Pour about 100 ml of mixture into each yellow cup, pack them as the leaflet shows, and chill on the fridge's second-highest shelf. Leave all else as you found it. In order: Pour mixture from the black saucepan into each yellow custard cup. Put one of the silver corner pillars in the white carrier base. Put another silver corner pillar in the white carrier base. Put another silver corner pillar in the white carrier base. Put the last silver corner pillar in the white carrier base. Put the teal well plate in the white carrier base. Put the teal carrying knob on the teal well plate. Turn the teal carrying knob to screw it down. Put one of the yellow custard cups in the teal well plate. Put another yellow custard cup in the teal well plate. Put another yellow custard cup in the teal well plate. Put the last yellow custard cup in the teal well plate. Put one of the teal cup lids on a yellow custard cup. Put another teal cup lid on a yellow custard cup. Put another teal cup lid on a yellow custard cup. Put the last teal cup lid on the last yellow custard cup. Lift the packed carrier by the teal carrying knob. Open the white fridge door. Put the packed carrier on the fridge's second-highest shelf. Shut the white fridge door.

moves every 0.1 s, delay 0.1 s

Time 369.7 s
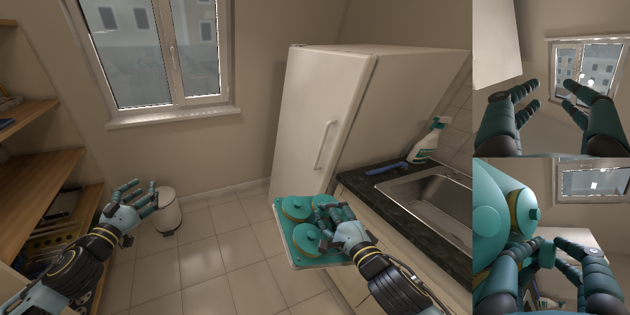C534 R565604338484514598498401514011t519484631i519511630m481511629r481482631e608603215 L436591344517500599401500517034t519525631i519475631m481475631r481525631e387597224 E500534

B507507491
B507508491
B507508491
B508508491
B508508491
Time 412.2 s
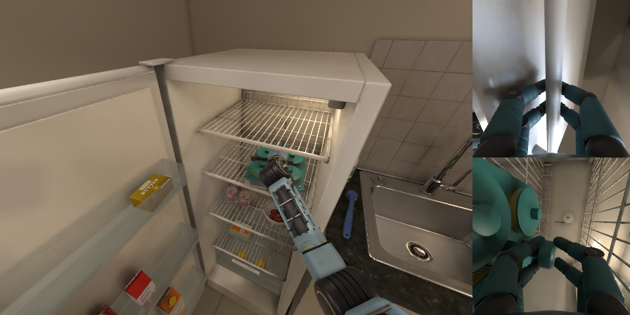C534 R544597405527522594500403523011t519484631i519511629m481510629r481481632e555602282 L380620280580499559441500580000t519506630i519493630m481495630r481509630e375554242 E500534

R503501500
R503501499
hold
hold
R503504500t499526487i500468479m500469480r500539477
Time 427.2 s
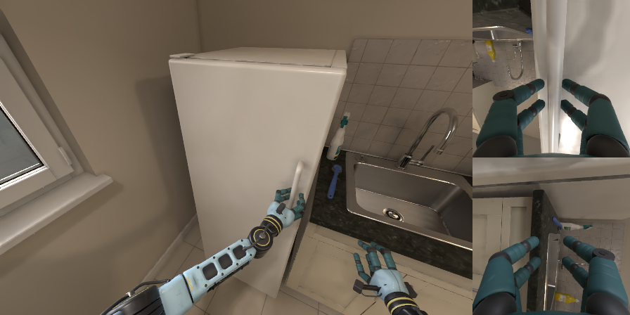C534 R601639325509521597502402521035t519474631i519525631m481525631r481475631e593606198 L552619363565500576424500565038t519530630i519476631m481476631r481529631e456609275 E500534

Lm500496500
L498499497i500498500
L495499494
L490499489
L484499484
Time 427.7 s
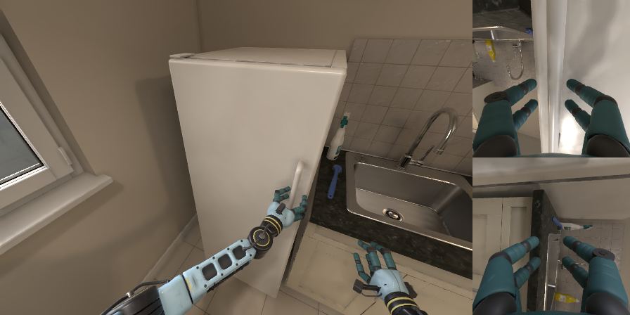C534 R601639325509521597502402521035t519474631i519525631m481525631r481475631e593606198 L552620362565500576424500565043t519530631i519470631m481470631r481530631e454610275 E500534

L479498477
L474498472
L468499470
L461499473
L454499475
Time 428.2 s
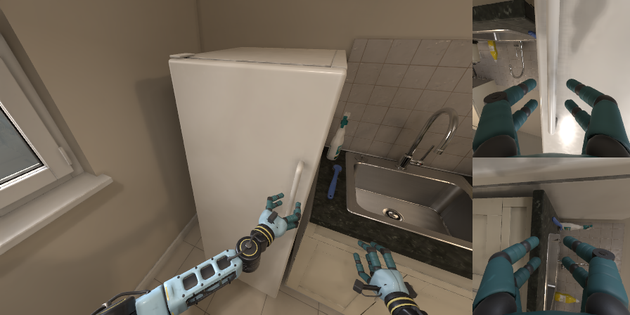C534 R601639325509521597502402521035t519474631i519525631m481525631r481475631e593606198 L542620352565500576424500565043t519530631i519470631m481470631r481530631e438614270 E500534

L450499477
L452498480e452499483
L458498483
L468498487
L478499491
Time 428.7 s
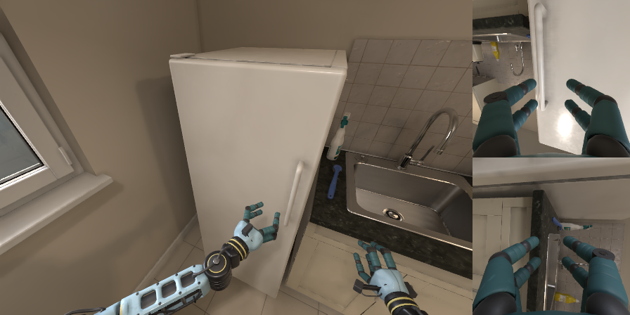C534 R601639326509521597502402521035t519474631i519525631m481525631r481475631e594606198 L523619344565500576424500565043t519530631i519470631m481470631r481530631e420614263 E500534

L487499495
L494499497
hold
hold
hold
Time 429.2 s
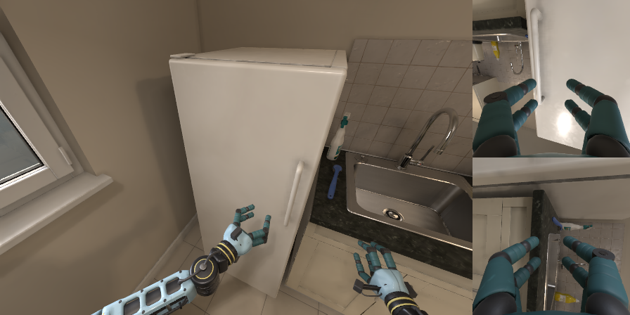C534 R601639326509521597502402521035t519474631i519525631m481525631r481475631e594606198 L519619342565500576424500565043t519530631i519470631m481470631r481530631e417614261 E500534

hold
L498499499
hold
L498499499
hold
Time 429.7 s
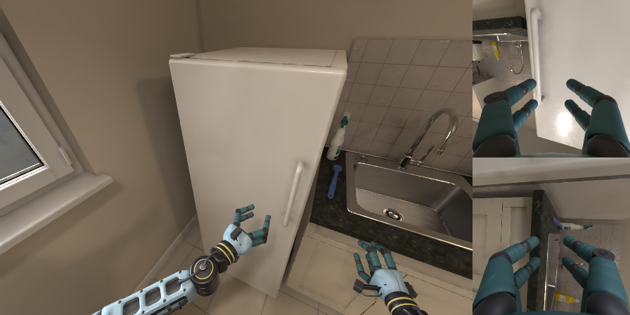C534 R601639325509521597502402521035t519474631i519525631m481525631r481475631e594606198 L518619342565500576424500565043t519530631i519470631m481470631r481530631e417614261 E500534

hold
hold
hold
hold
hold
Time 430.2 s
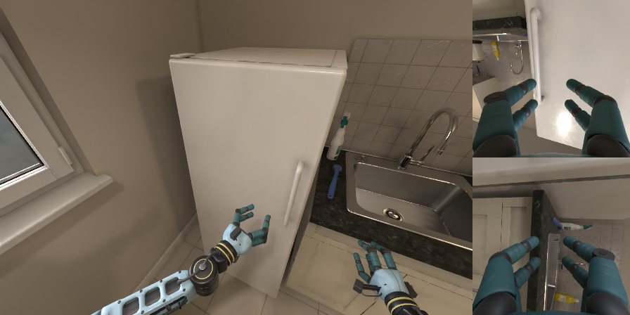C534 R601639325509521597502402521035t519474631i519525631m481525631r481475631e594606198 L518619342565500576424500565043t519530631i519470631m481470631r481530631e417614261 E500534

hold
hold
hold
hold
hold
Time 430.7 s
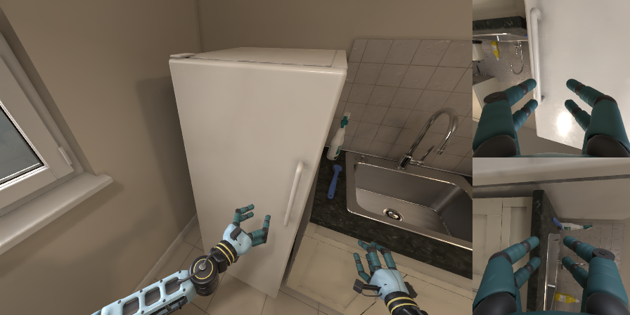C534 R601639325509521597502402521035t519474631i519525631m481525631r481475631e594606198 L518619342565500576424500565043t519530631i519470631m481470631r481530631e417614261 E500534

hold
hold
hold
hold
hold
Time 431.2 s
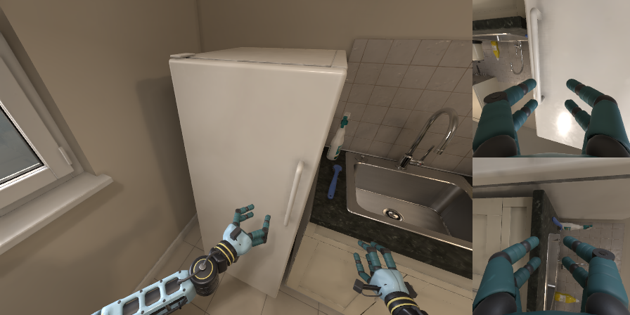C534 R601639325509521597502402521035t519474631i519525631m481525631r481475631e594606198 L518619342565500576424500565043t519530631i519470631m481470631r481530631e417614261 E500534

done
